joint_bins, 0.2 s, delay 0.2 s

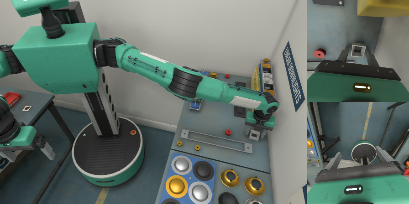R joints 110 11 -90 82 -72 96 -108, 577 39 1114, 0 0 -100, 0 -100 0, 110. L joints 99 42 117 61 -111 -61 56, 354 887 822, 5 7 -100, 45 89 8, 54. Torso joints 584. Base. Camera 880 430 1633, -69 -2 -72, 3 100 -6

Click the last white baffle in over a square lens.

128 128 128 128 128 128 128 255 128 128 128 128 128 128 128 125 128 128 128 128
